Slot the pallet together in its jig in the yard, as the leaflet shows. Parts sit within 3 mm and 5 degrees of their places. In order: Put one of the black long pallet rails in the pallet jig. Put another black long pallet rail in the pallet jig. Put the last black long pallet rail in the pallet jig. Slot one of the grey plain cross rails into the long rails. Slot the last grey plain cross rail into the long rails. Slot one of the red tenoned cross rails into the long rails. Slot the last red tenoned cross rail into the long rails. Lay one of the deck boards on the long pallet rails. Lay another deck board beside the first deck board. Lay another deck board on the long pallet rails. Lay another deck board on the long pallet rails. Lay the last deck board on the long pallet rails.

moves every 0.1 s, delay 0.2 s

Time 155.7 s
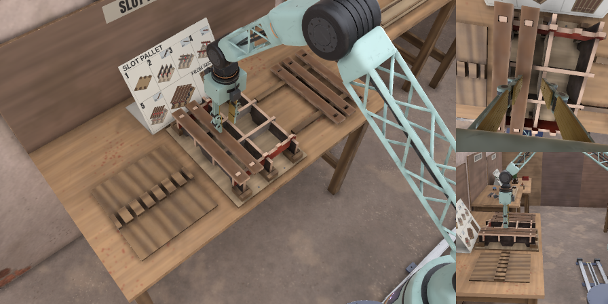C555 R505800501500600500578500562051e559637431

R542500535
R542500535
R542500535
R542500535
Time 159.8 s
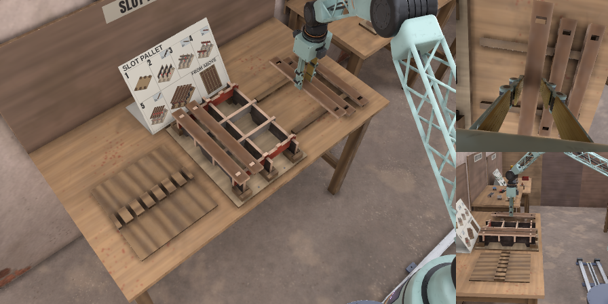C555 R576809558499600502578499562044e604654466

R461479467
R459485466
R458490465
R457494465
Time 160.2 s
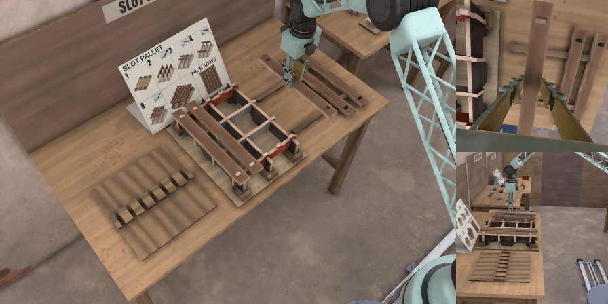C555 R560800545500600502578499562044e594643456

R457497465
R457498465
R458498465
R458500464
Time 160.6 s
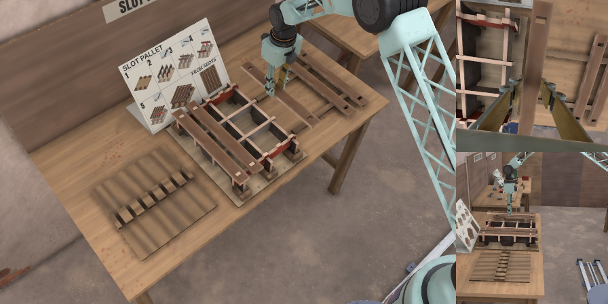C555 R541798530501600501578499562044e583638448

R458501465
R458501465
R458502465
R459503467
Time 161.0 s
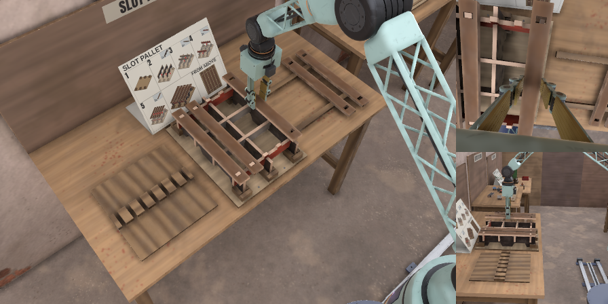C555 R522798515501600501578499562044e571636439

R464505470
R475509479
R487511489
R496508497
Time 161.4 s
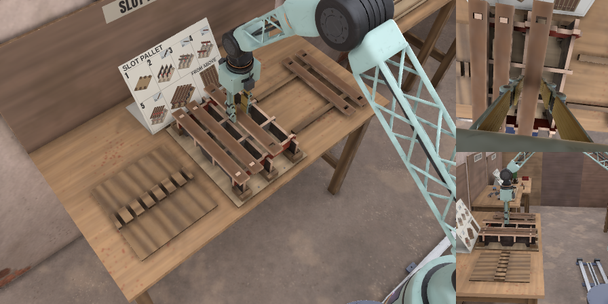C555 R508800503501600501578498562044e561637433

R499503499
hold
hold
R501501500
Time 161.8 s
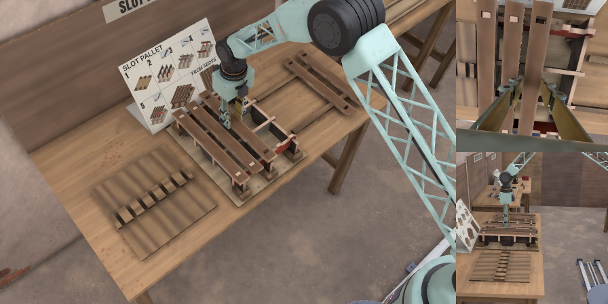C555 R506803501500600500578500562044e560639433

R501503500
R500504500
R500505500
R500505500
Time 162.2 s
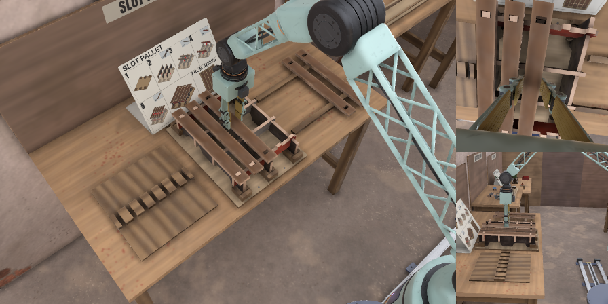C555 R506804501500600500578500562044e560639434

R500505500
R500504500
R500504500
R500503500
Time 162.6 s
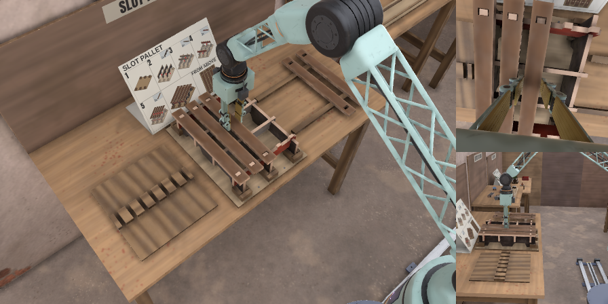C555 R506807502500600500578500562044e559641434

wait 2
R500501500500500500510
R501499500
R501491500
R501481501
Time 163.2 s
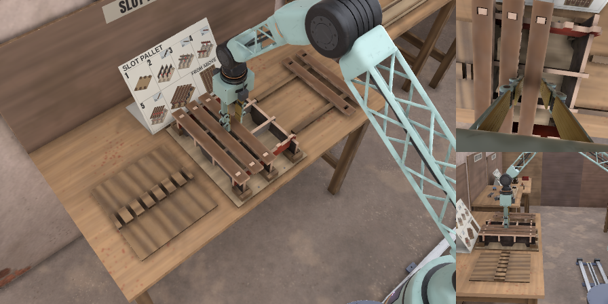C555 R506807502500600500578500562049e559641434

R506482505
R512491511
R524499520
R534500528
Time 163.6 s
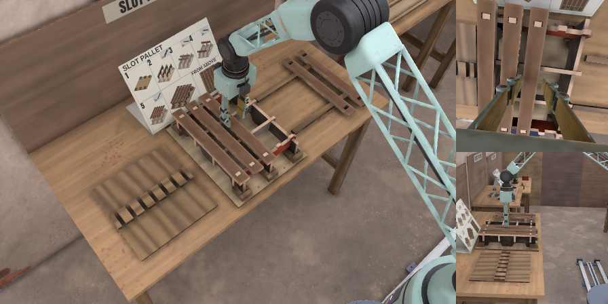C555 R510801505500600501578500562054e562637434

R540500533
R541500535
R542500535
R542500535
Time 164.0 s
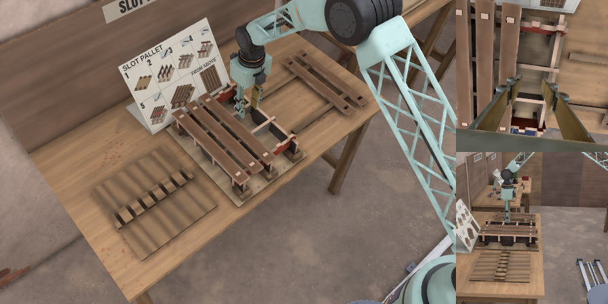C555 R527800519500600500578501562054e573638442

R542501535
R542500535
R542500535
R542500535
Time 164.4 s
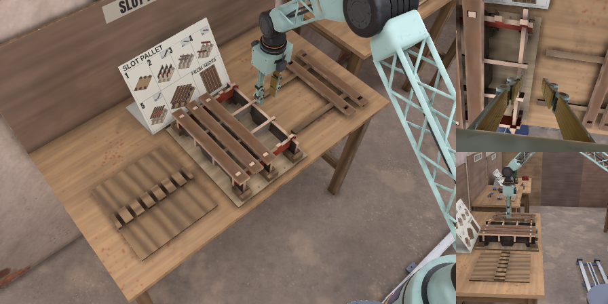C555 R546801534499600499578501562054e584641450

R542500535501501499500
R542501536
R541503535
R542505534
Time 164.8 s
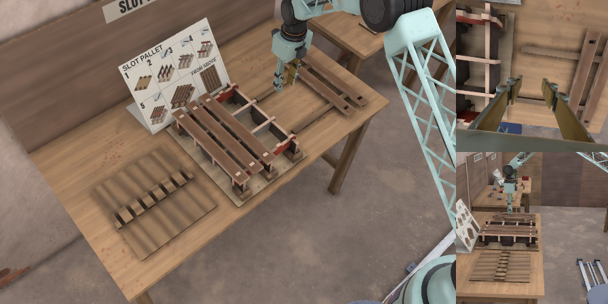C555 R564801549499600499579501562054e596646459

R542508535
R541510535
R539517534
R537523531
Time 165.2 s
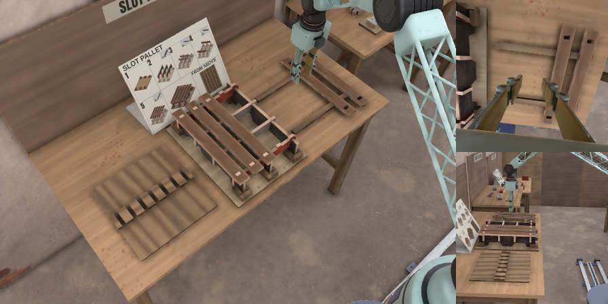C555 R583804563500600499579501562054e607655467

R531532526
R523537519
R513534511
R504526504
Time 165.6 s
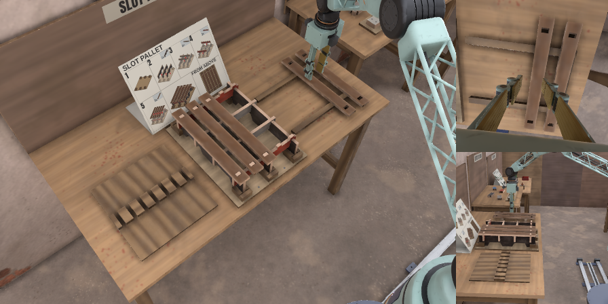C555 R595818573500600498579501562054e615670476

R499513500
hold
hold
hold
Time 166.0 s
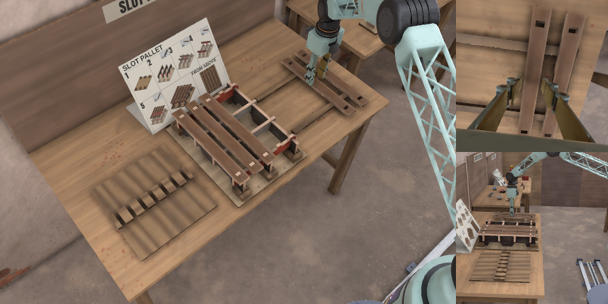C555 R596823574500600500579500562054e615674477

R500507500
R500512500
R500515500
R499512500
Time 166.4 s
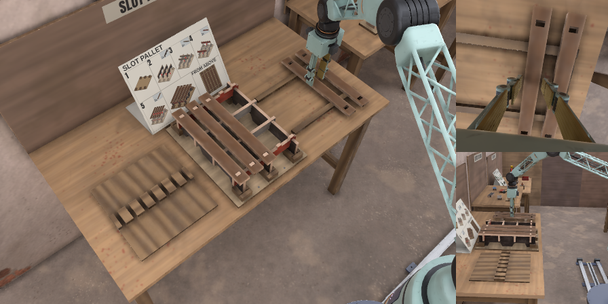C555 R596826574500600500579500562054e615675478

hold
R500501500
R500499500500500500460
R500500500500500500460
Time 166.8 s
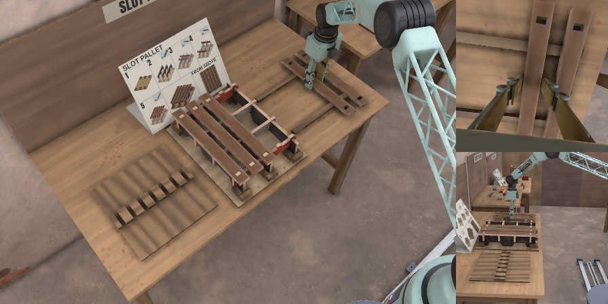C555 R596829574500600500579500562054e615677478

R500501500500500500460
R500500500500500500460
R500500500500500500460
R500500500500500500490
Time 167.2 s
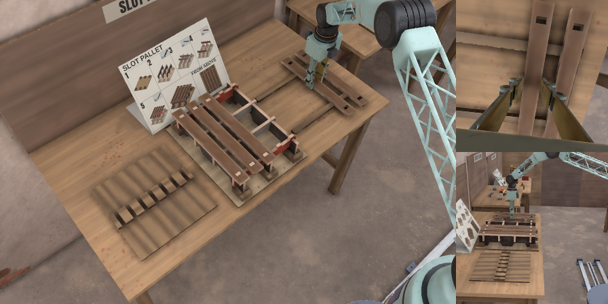C555 R596829574500600500579500562044e615678478

R500498500500500500490
R500487500500500500490
R498474498
R492460493
R485454488
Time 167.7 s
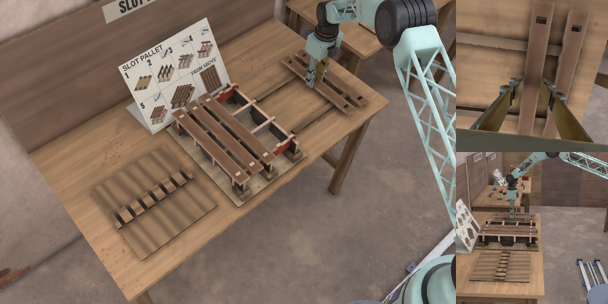C555 R595823573500600501579500562044e615673477

R477455481
R469462475
R463473470
R460479467
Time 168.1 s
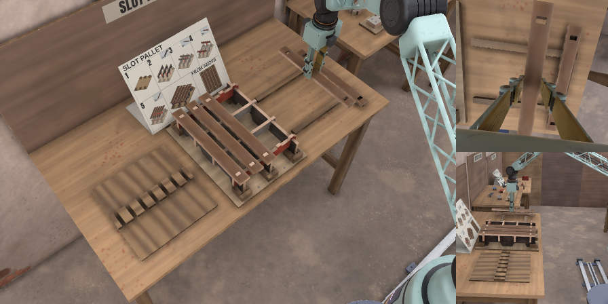C555 R584804564500600502579499562044e610656469

R459486466
R458490465
R457494465
R457497464
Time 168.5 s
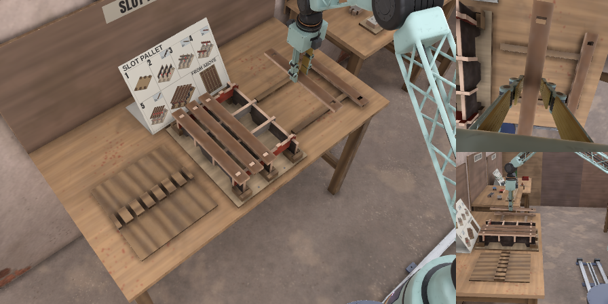C555 R566798550501600501579499562044e599646459

R458499464
R458499464499499501500
R457500465
R457499465
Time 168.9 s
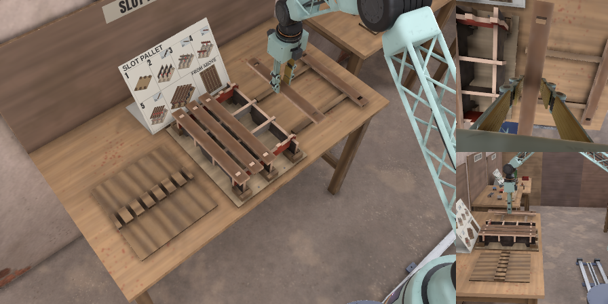C555 R547798534500600501578499562044e588640451

R457501464
R458502464
R460504467
R464506470
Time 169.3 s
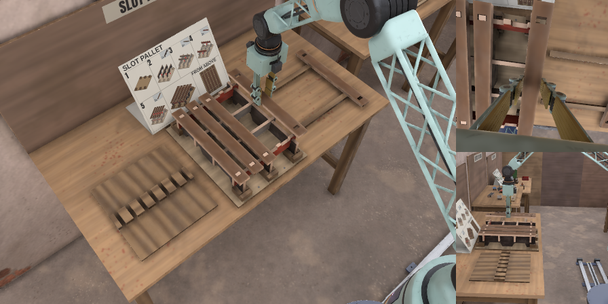C555 R528798519500600501578499562044e576637443

R475509479
R487511489
R496508496
hold
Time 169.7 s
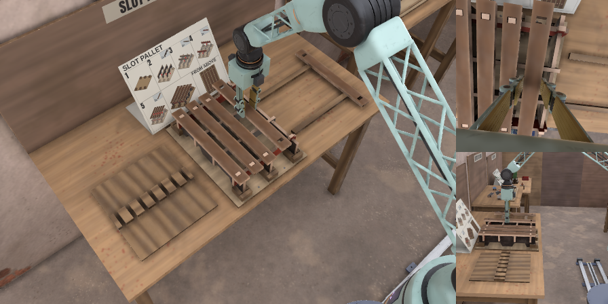C555 R518802512501600501578499562044e568639439

hold
hold
hold
R500502500
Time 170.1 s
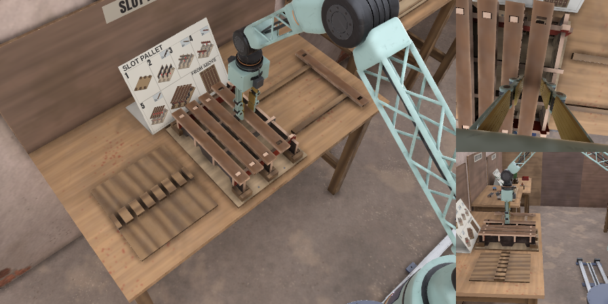C555 R518803511500600500578500562044e568639439

R500504500
R500505500
R500504500
R500504500
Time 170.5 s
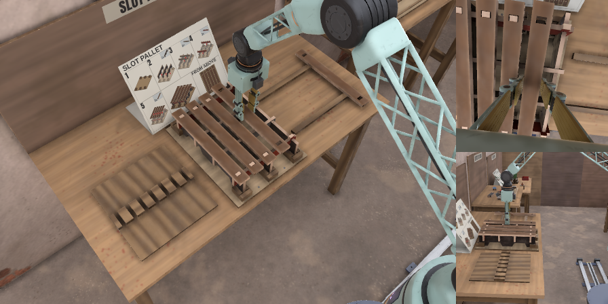C555 R518805511500600500578500562044e568640440

R500504500
R500504500
R500504500
R500503500
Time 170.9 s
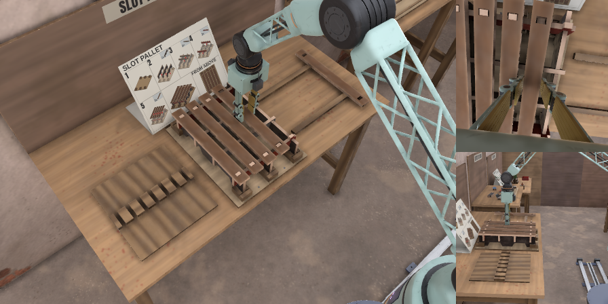C555 R518807512500600500578500562044e567641440

hold
hold
R500500500500500500510
R501498500
R501490500
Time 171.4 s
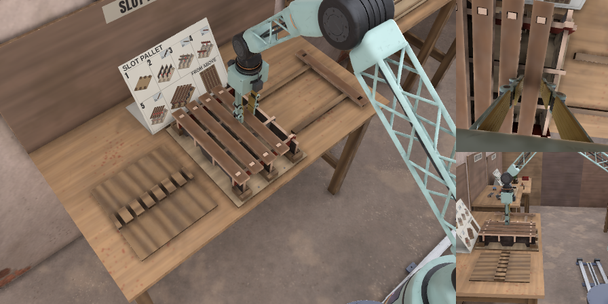C555 R518807512500600500578500562044e567642441

R502482502
R509484508
R518491515
R529497524
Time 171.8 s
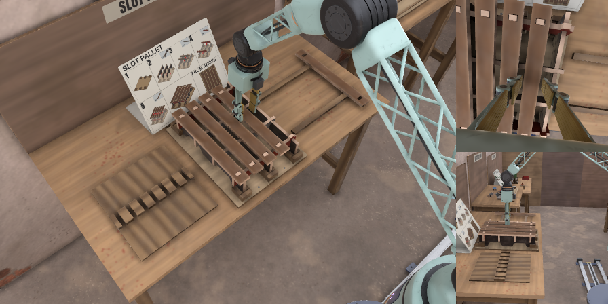C555 R519802512500600500578500562054e569638439

R538498531
R543500535
R543501536
R542500535
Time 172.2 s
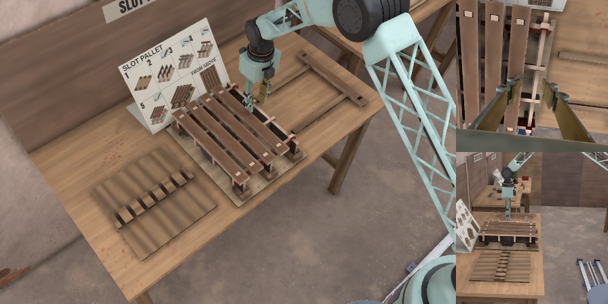C555 R536800525500600500578500562054e579639447

R543500535
R543500536
R543501536
R543500535
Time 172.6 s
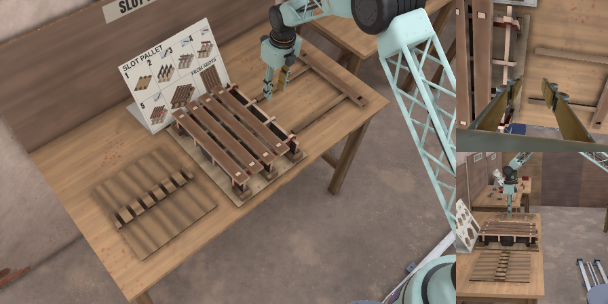C555 R554800540499600499578501562054e591643455

R543500535
R543500535501501499500
R542502535
R542503535
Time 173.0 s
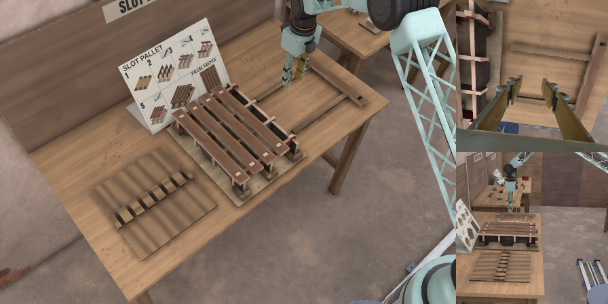C555 R573800555499600499578501562054e603649463

R542505535
R542508536
R542511534
R541516533
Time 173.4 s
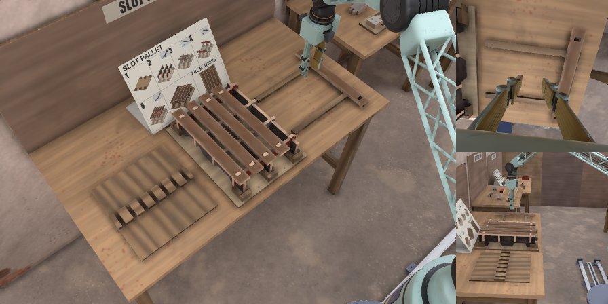C555 R590802568500600499579501562054e614660471

R538523532
R531532527502501500500
R523538520
R513535511
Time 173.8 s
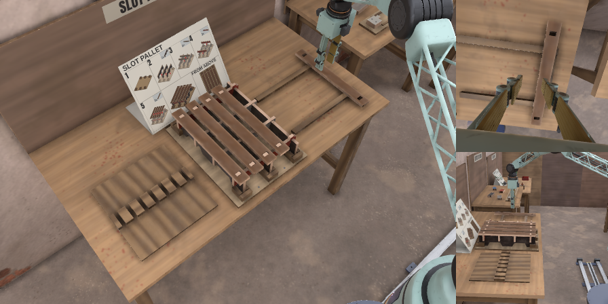C555 R609812583499600498579502561054e624676479

R505527505
R500513501
hold
hold
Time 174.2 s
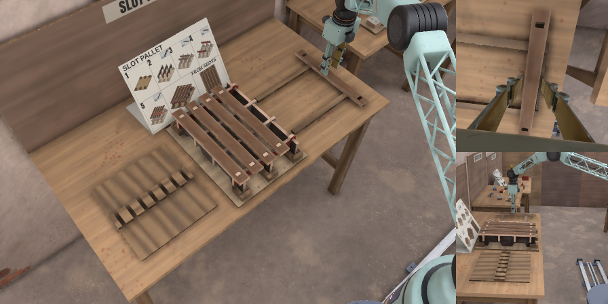C555 R613823586499600499579501561054e626685482

R499500500
hold
hold
R500506500
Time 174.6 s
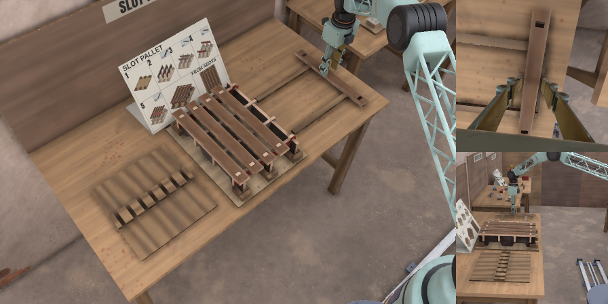C555 R612823586500600500579500561054e626684482

R500512500
R500515500
R500511500
R500505500
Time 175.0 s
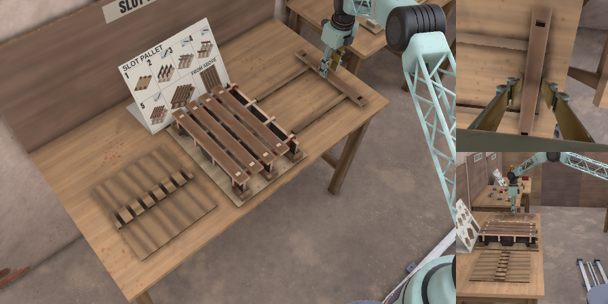C555 R612827586500600500579500561054e626687483

hold
hold
R500500500500500500460
R500500500500500500460
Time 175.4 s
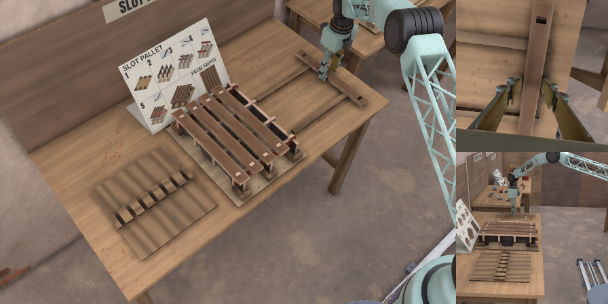C555 R612829586500600500579500561054e626688483

R500500500500500500460
hold
R500500500500500500460
R500500500500500500490
